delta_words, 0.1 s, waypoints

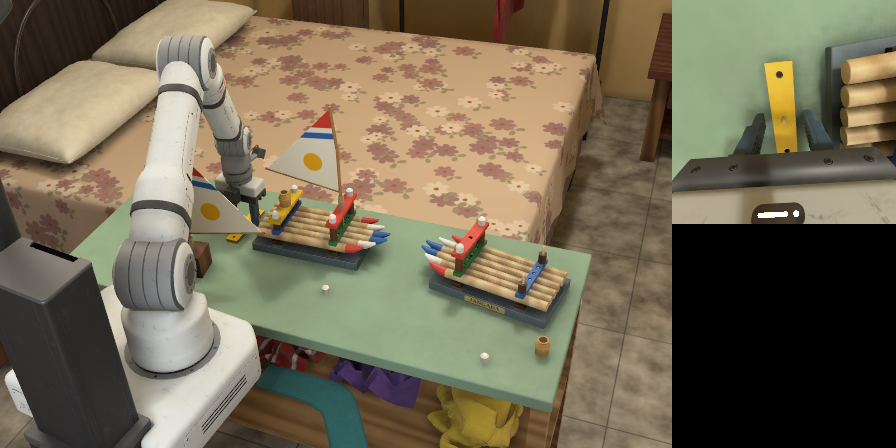R -285 1133 1569, -1 100 1, 90 1 -43, 47. Camera 1154, -3 59 80, 100 6 0

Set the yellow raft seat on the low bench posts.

R down 7 tipaway 0
